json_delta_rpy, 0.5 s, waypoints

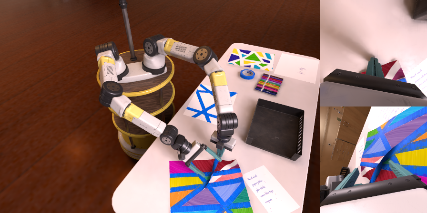R 821 271 55, 49 66 -56, 21 -72 -66, 105. L 747 360 19, 3 2 -100, 75 66 4, 1. Camera 1220 3 929, -71 9 -70, 19 98 -7

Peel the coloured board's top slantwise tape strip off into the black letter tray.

{"right": {"position": {"x": -0.7, "y": -4.3, "z": -21.7}, "rotation": {"roll": -12.3, "pitch": -12.1, "yaw": 13.2}, "grip": 1.00}, "left": {"position": {"x": 0.6, "y": 0.1, "z": -0.3}, "rotation": {"roll": -0.4, "pitch": 0.0, "yaw": -0.4}, "grip": 0.00}}
